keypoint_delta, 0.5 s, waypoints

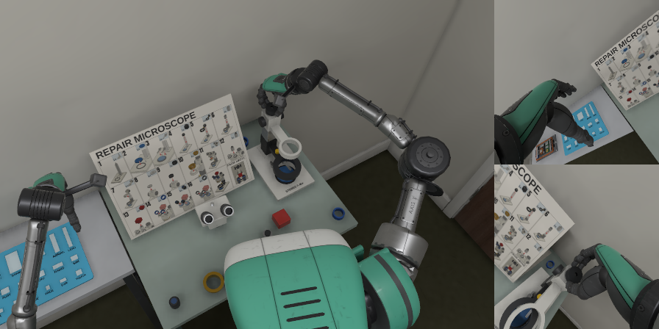R 89 994 837, 0 100 0, -73 0 69, 33, tips 18 23 124, 24 70 126, 6 71 126, -10 42 56, -22 42 51. L -380 888 458, 0 100 0, 48 0 -88, 96, tips 15 12 123, 21 -106 124, 4 -106 125, -13 -107 122, -28 -104 102. Base. Camera 1229, 2 84 54, 100 -2 0

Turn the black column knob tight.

R501500500508500537489500463t498504500i500495500m501501500r500498510l501497509 L500500500 B500500500
